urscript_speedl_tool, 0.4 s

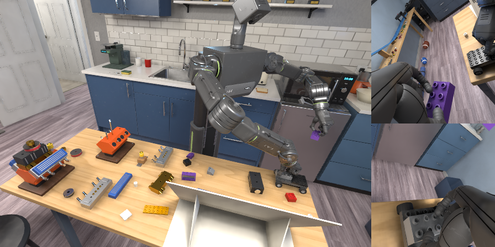R 475 610 603, -4 100 1, 90 3 43, 17, tips 14 19 89, 14 60 89, 5 37 53, -9 36 47, -18 35 43. L 645 468 732, 0 100 0, -13 0 99, 16, tips 14 -19 91, 14 -59 92, 5 -38 53, -9 -36 47, -18 -35 43. Base. Camera 1508, 2 51 86, 100 -4 0

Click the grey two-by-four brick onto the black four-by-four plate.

speedl(in_tool([0.000, -0.002, 0.002, 0.00, 0.00, 0.00]), a=5) # right
rq_move(250) # right
set_thumb([0.000, 0.000, 0.000]) # right
set_index([0.000, 0.000, 0.000]) # right
set_middle([0.000, 0.000, 0.000]) # right
set_ring([0.000, 0.000, 0.000]) # right
set_little([0.000, 0.000, 0.000]) # right
speedl(in_tool([0.000, 0.000, 0.000, 0.00, 0.00, 0.00]), a=5) # left
rq_move(251) # left
set_thumb([0.000, 0.000, 0.000]) # left
set_index([0.000, 0.000, 0.000]) # left
set_middle([0.000, 0.000, 0.000]) # left
set_ring([0.000, 0.000, 0.000]) # left
set_little([0.000, 0.000, 0.000]) # left
set_base([0.000, 0.000, 0.000])
